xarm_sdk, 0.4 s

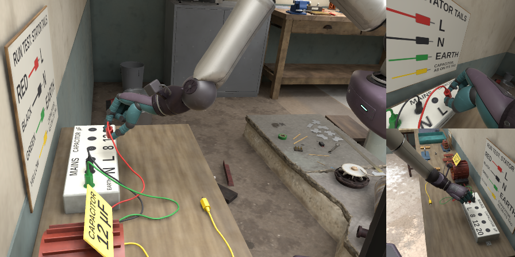R 731 135 125, 55 18 -82, 71 -62 34, 5, tips 14 31 124, 16 58 125, 7 45 63, -10 42 56, -22 42 51. Camera 491 869 509, 6 -90 -44, -99 -10 7
arm.set_servo_cartesian([730.5, 135.4, 125.2, 157.4, -27.7, 60.0])
arm.set_gripper_position(46)
arm.move_thumb(13.6, 31.5, 124.2)
arm.move_index(15.8, 58.3, 125.4)
arm.move_middle(6.9, 45.0, 62.8)
arm.move_ring(-10.3, 41.7, 56.1)
arm.move_little(-21.9, 41.9, 50.8)

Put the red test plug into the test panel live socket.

arm.set_servo_cartesian([763.7, 145.2, 110.4, 173.0, -41.4, 47.6])
arm.set_gripper_position(0)
arm.move_thumb(13.6, 41.5, 121.2)
arm.move_index(17.8, 49.3, 122.4)
arm.move_middle(6.9, 45.0, 62.7)
arm.move_ring(-10.6, 41.9, 56.2)
arm.move_little(-21.5, 42.0, 50.7)
